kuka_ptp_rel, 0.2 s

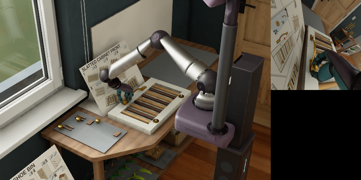R joints 19 77 40 68 107 -85 -27, 593 -82 56, 0 -1 -100, -42 -91 0, 18, tips 15 29 125, 24 62 125, 6 63 126, -10 43 56, -22 42 51. Torso joints 745. Base. Camera -540 1453 1382, 47 -69 -55, -83 -56 -1

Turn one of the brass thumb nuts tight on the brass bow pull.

PTP_REL {A1 -0.01, A2 -0.10, A3 -0.02, A4 0.13, A5 -0.02, A6 0.03, A7 0.03}
GRIP(22.0)
SET_thumb({thumb_x -1.0, thumb_y -7.3, thumb_z 1.0})
SET_index({index_x 0.3, index_y 4.4, index_z 0.6})
SET_middle({middle_x 0.0, middle_y 5.4, middle_z 0.7})
